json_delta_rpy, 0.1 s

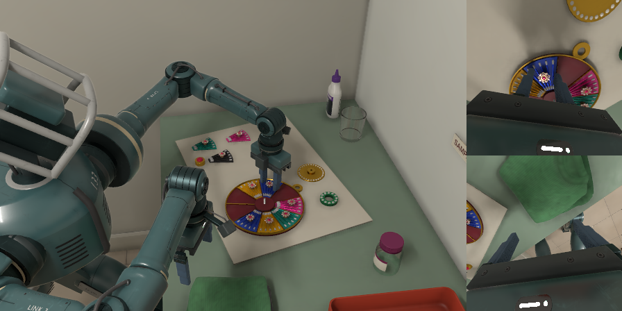R 349 45 153, 0 0 -100, 0 -100 0, 110. L 395 454 32, 0 0 -100, 89 -46 0, 39. Base. Camera 672 -567 963, -28 73 -62, 94 33 -3

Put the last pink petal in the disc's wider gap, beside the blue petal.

{"left": {"position": {"x": -0.1, "y": 0.0, "z": 2.8}}}
